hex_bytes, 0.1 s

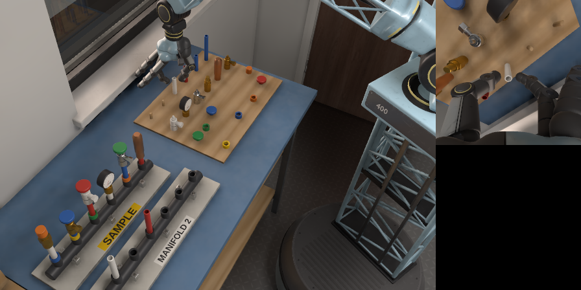R -131 1070 1248, -4 100 -1, -96 -4 -27, 30, tips 0 -28 176, 30 123 159, 0 26 178, -30 125 157. Base. Camera 1154, 2 75 66, 100 -2 0

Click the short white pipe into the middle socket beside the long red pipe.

7FC802804800800800CC6800800800800800800800800800800800800800800800
